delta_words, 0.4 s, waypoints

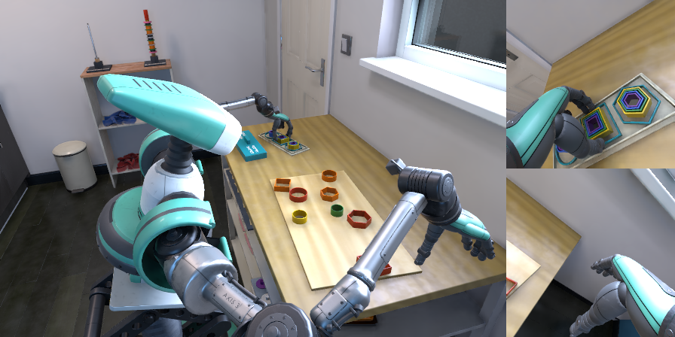R 359 502 505, 0 100 0, 97 0 25, 96, tips 15 -12 123, 21 106 124, 4 106 125, -13 107 122, -28 104 102. L 103 664 1447, 3 100 -2, -84 1 -54, 53, tips 14 -13 124, 24 -81 125, 7 -81 125, -10 -41 64, -21 -39 58. Base. Camera 696, -2 50 87, 100 5 0

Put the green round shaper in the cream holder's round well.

R right 0 L right 7 up 36 near 28 tipaway 0 close 3t501498500i500500500m500501500r500501502l500500502 B500500500
